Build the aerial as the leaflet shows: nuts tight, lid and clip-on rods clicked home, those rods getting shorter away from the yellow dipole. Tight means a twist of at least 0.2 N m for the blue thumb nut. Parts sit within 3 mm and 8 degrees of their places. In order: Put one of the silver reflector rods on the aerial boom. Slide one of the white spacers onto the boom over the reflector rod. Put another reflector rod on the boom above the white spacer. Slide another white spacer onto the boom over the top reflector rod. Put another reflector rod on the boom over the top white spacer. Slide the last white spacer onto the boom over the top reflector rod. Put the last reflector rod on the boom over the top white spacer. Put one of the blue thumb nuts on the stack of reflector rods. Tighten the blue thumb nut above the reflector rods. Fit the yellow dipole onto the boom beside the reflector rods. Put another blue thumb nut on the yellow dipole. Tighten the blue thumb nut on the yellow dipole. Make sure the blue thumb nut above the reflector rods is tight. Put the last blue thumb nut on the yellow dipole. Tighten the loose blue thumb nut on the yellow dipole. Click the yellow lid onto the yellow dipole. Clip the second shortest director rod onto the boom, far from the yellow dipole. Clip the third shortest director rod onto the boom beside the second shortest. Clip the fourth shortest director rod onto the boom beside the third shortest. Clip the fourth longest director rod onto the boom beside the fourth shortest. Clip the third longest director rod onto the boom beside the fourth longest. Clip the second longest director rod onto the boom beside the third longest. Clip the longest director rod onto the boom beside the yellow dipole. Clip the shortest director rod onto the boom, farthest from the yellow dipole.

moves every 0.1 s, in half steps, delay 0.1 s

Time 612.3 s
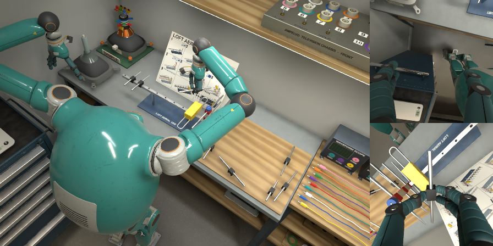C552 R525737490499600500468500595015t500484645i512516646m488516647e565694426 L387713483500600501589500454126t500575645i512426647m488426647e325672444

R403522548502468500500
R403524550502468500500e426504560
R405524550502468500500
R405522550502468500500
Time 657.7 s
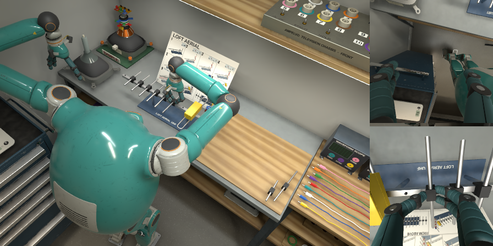C552 R503763493499600504417497555013t500484644i512514646m488514646e555707437 L387713483500600501589500454126t500575645i512426647m488426647e325672444

R500530500
R500528498
R500518498
R500508498
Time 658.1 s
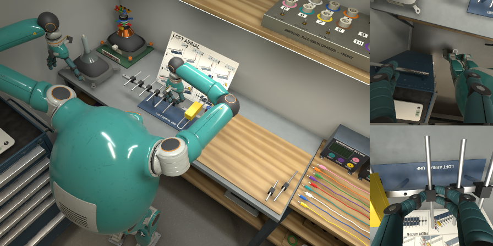C552 R503763493499600504417497555013t500484644i512514645m488514645e555708437 L387713483500600501589500454126t500575645i512426647m488426647e325672444

R500498498
R500492500
R500490500
hold
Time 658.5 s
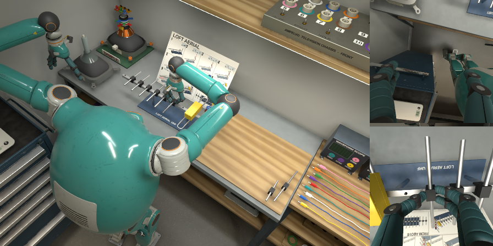C552 R503763493499600503417498555013t500484644i512514646m488514646e555707437 L387713483500600501589500454126t500575645i512426647m488426647e325672444

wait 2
Rt500525487i500480491m500480491
Rt500509497i500493498m500493498
Rt500499500i500501500m500501500
R500494498t500498500i500502500m500502500
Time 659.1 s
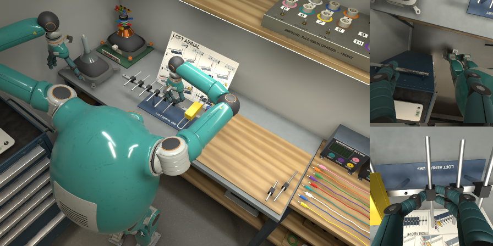C552 R503762493499600503417498555014t500483644i512514646m488514646e555707437 L387712483501600501589500454126t500575645i512426647m488426647e325672444

hold
hold
R500502500
R500490500
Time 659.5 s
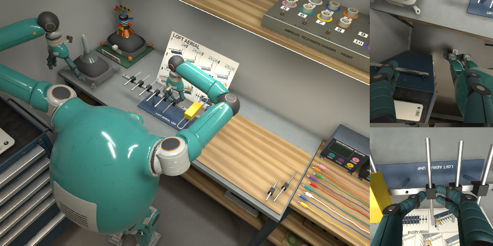C552 R503761493499600504417497555019t500481644i512517646m488516646e555706437 L387713483500600501589500454126t500575645i512426647m488426647e325672444

R500476500
R500470498i500502500m500503500
R500474500t500499501i500503500
R500484500t500498501m500503500
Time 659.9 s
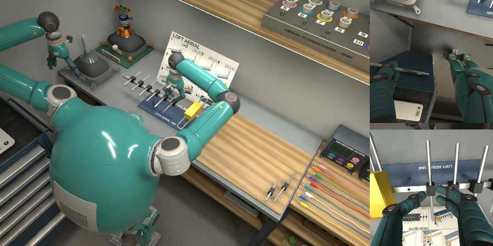C552 R503757493499600503417498555019t500481644i512517646m488517646e555704437 L387713483500600501589500454126t500575645i512426647m488426647e325672444

Ri500503500
Rm500501500
hold
R502500498
R517488487
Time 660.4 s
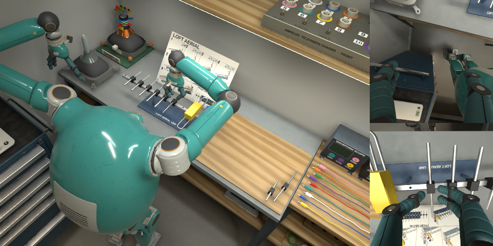C552 R503755493499600503417498555024t500479645i512520646m488520646e555703437 L387713483500600501589500454126t500575645i512426647m488426647e325672444

R534476474498502500500
R553460459e545472457
R567450448500502500500
R573446444500502500500
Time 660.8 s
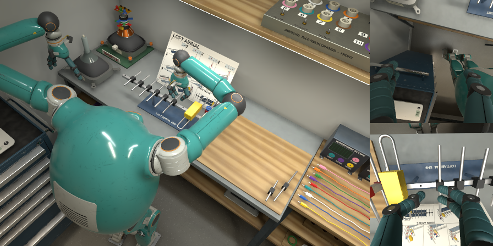C552 R510750487499600503417498556024t500479645i512521646m488520646e561700432 L387713483500600501589500454126t500575645i512426647m488426647e325672444

R574448442498502500500
R576454442498504500500
R578462441
R582476437498502500500
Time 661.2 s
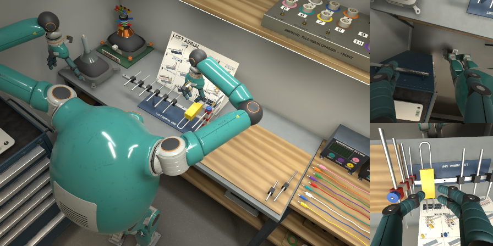C552 R526739475499600503418498558024t500479645i512521646m488520646e572694416 L387713483501600501589500454126t500575645i512426647m488426647e325672444

R584490435498504500500
R586500435e532486402
R586506435
R584518435498502498500
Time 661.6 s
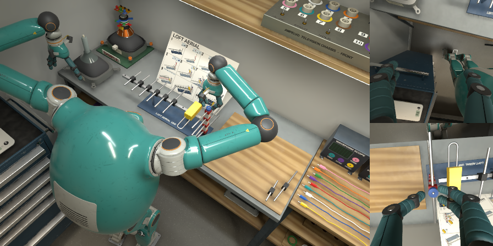C552 R544736461499600502420498560024t500479645i512521646m488520646e581691396 L387713483501600501589500454126t500575645i512426647m488426647e325672444

R580530437498504498500
R580538437498504500500
R580540439
R582540439500502500500
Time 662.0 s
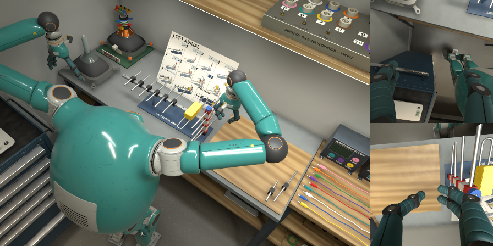C552 R562741447500600501421499561024t500479645i512521646m488520646e583690375 L387713483501600501589500454126t500575645i512426647m488426647e325672444

R582540437500504498500
R580540437
R580540437500504500500
R580540439
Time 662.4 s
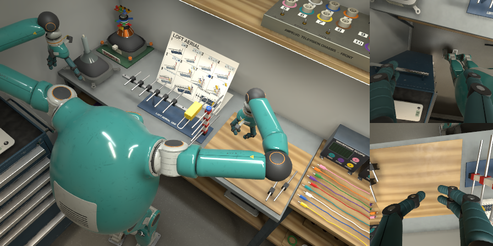C552 R580750433500600501422499563024t500479645i512521646m488520646e581687358 L387713483501600501589500454126t500575645i512426647m488426647e325672444

R580540439498502498500
R580540439498502498500
R580540437500504500500
R580540437500504500500
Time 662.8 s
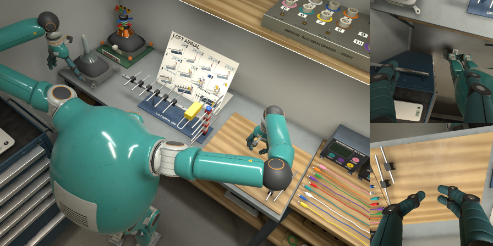C552 R597759420500600501423499564024t500479645i512521646m488520646e578683349 L387713483501600501589500454126t500575645i512426647m488426647e325672444

R578540439
R580540439498502498500
R580540439498504498500
R574538442
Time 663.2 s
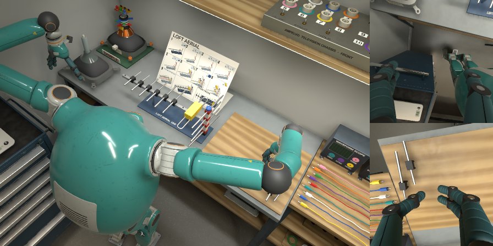C552 R614768406499600500425499566024t500479645i512521646m488520646e577683347 L387713483501600501589500454126t500575645i512426647m488426647e325672444

R565534448
R551526459500502498500
R534518472
R517510485
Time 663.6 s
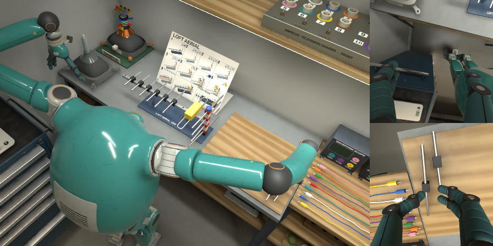C552 R629775395500600500426500567024t500479645i512521646m488520646e578687348 L387713483500600501589500454126t500575645i512426647m488426647e325672444

hold
hold
hold
R500512504
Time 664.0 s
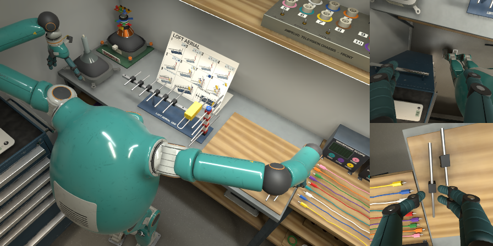C552 R631776393500600500426500568024t500479645i512521646m488520646e579688349 L387713483500600501589500454126t500575645i512426647m488426647e325672444

R500526506
R500534506
R500532504
R498528500
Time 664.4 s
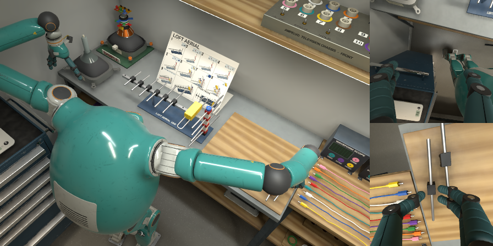C552 R631781394500600500426500567024t500479645i512521646m488520646e579691350 L387713483500600501589500454126t500575645i512426647m488426647e325672444

R500524500e505506510
R500514500
R500504502500500500500
R498504498
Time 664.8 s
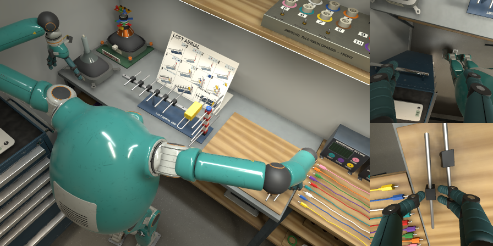C552 R631785394500600500426500568024t500479645i512521646m488520646e580692351 L387712483501600501589500454126t500575645i512426647m488426647e324672444

hold
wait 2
Rt500504500i500496500m500496500
hold
Rt500504500m500496500
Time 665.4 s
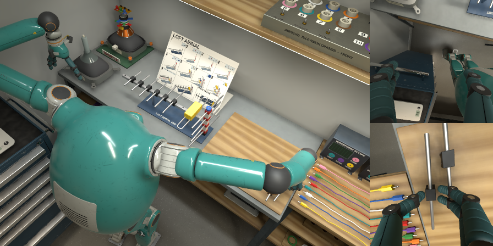C552 R631786394500600500426500568023t500480645i512520646m488519646e580692352 L387713483500600501589500454126t500575645i512426647m488426647e325672444

Rt500504500i500496500m500496500
Rt500500501i500501500m500501500
Rt500505498i500497499m500497499
Rt500509496i500494498m500493498
Rt500513494i500490496m500490496
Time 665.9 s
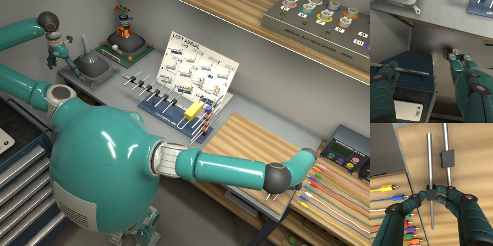C552 R631786394500600500426500568018t500482646i512518646m488517647e580692352 L387713483500600501589500454126t500575645i512426647m488426647e325672444

R500494500
R500482500i500490497m500489497
R500470500t500511496m500490497
R500462500
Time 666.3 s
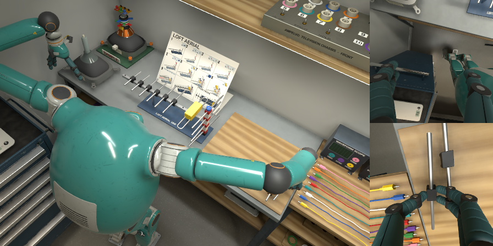C552 R631784394500600500426500568015t500484645i512517646m488516646e580692351 L387713483500600501589500454126t500575645i512426647m488426647e325672444

R500462500
R502468500
R500480502
hold
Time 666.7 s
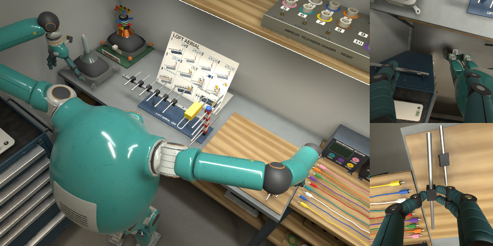C552 R631777394500600500426500568015t500484645i512516646m488516647e579688349 L387713483500600501589500454126t500575645i512426647m488426647e325672444

hold
R500500498
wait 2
R483490515
R462480532500498500500
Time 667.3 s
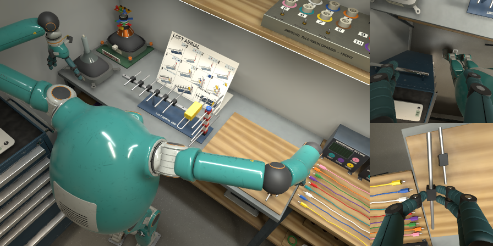C552 R631775394500600500426500568015t500484645i512516646m488516647e579688349 L387713483500600501589500454126t500575645i512426647m488426647e325672444

R441468549500496500500
R426460560
R422456563500498502500
R420456565502496502500
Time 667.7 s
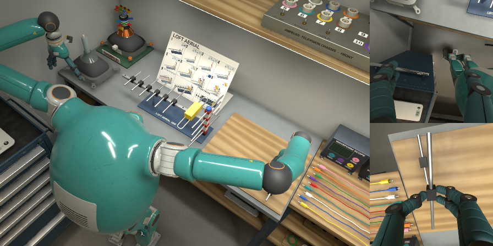C552 R619769403500600500425500566015t500484645i512516646m488516647e577684348 L387713483500600501589500454126t500575645i512426647m488426647e325672444

R420458565
R420456565500496502500
R420456565500496502500
R418456567
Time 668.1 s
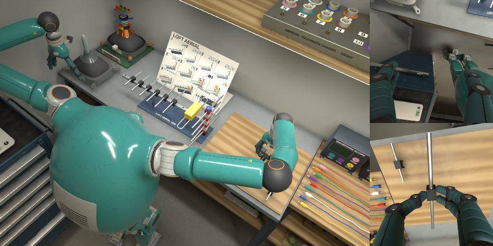C552 R602760417500600500423500564015t500484645i512516646m488516646e577683349 L387713483500600501589500454126t500575645i512426647m488426647e325672444

R420458565502496502500
R420458565
R418456565500496502500
R420458565e514512565
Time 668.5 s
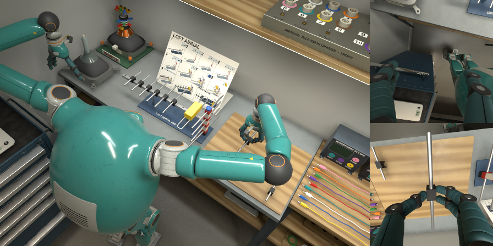C552 R584750432499600501422499562015t500484645i512516646m488516646e580686357 L387713483500600501589500454126t500575645i512426647m488426647e325672444

R420458565500498500500
R420456565502496500500
R418456565502496502500
R418458565
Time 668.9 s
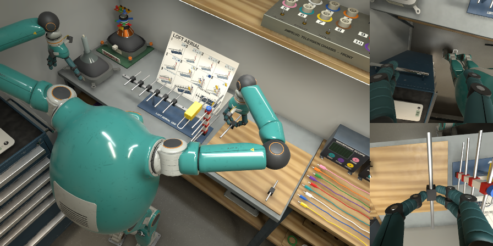C552 R566741446500600501420499560015t500484645i512516646m488516646e583689373 L387713483500600501589500454126t500575645i512426647m488426647e325672444

R418464565500496502500
R418470567
R416484567500496500500
R416498567e468500596
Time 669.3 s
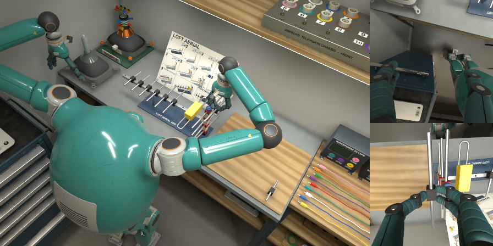C552 R549733460498600501419498559015t500484645i512516646m488516646e581691394 L387713483500600501589500454126t500575645i512426647m488426647e325672444

R418518565502496502500
R420536563
R424552562
R428556560502498500500
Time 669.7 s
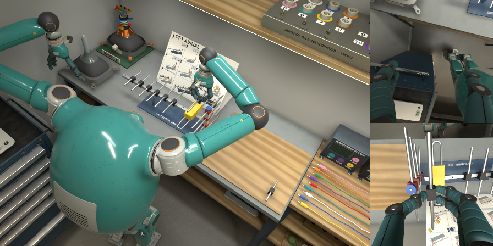C552 R530736475498600501417498556015t500484645i512516646m488516646e573693414 L387713483500600501589500454126t500575645i512426647m488426647e325672444

R433556554502496500500
R439552548
R456540535
R471530522502498500500
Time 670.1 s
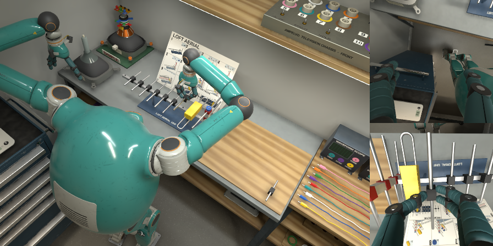C552 R516748487498600502416497555015t500484645i512516646m488516646e564700428 L387713483500600501589500454126t500575645i512426647m488426647e325672444

R485516509
hold
hold
hold
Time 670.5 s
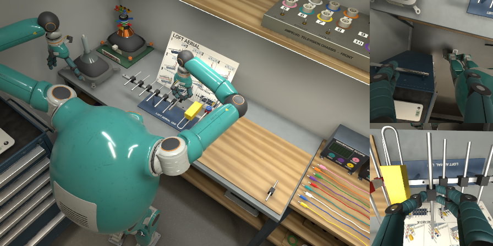C552 R512752490498600503416497554015t500484645i512516646m488516646e561702432 L387713483500600501589500454126t500575645i512426647m488426647e325672444

hold
R507512490498500498500
R511526481496500494500
R511534477496500494500e509506491
R509532481498500496500
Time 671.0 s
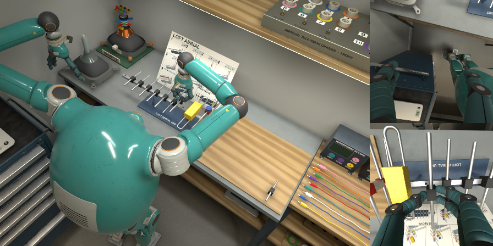C552 R513755488500600501416499554015t500484645i512516646m488516646e562703431 L387713483500600501589500454126t500575645i512426647m488426647e325672444

R507526490498500498500
R502522496498500498500
R500518500t500511496m500489496
R500516500
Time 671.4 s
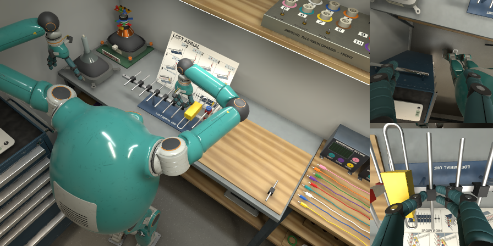C552 R515761485502600500416502554015t500484645i512516646m488516646e563705429 L387713483500600501589500454126t500575645i512426647m488426647e325672444

R500510500
R500506500
hold
hold
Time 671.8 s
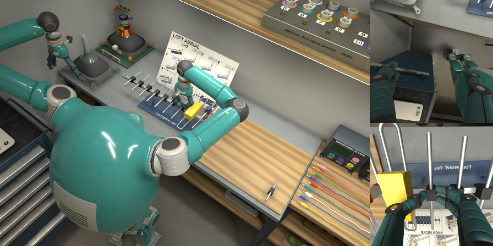C552 R514762485503600500416502554015t500484645i512516646m488515646e563706429 L387713483500600501589500454126t500575645i512426647m488426647e325672444

Rt500520491i500485494m500484493
R500506500t500531483i500476489m500475488
R500514500t500533481i500474488m500474487
R500520500t500533480m500474487
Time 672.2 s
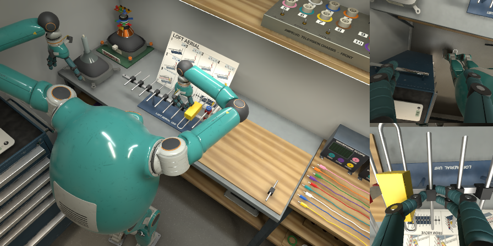C552 R514762485503600500416502554014t500484645i512515645m488515646e563706430 L387713483500600501589500454126t500575645i512426647m488426647e325672444

R500526500
R500532500m500474488
R502532500
R502530500
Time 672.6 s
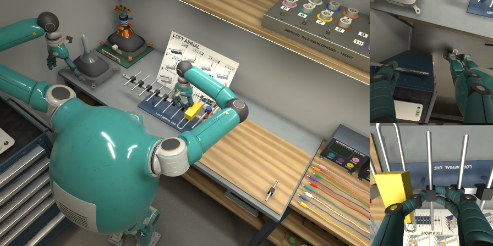C552 R514763485503600501416502554013t500485644i512515645m488514645e562706429 L386713482500600501589500454126t500575645i512426647m488426647e325672444

R502520500
R502510500
R500500500
R500492500
